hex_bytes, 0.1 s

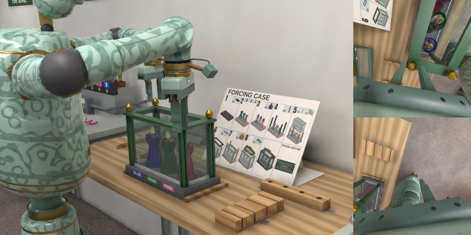R -5 283 1050, 0 100 0, -31 0 -95, 39. L -95 332 1638, 1 100 0, -77 1 -64, 36. Base. Camera 600, -1 24 97, 100 5 0

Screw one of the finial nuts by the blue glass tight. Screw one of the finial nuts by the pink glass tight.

8206D07F27F77FA5D2A638097F97688097FE709AD3800800800
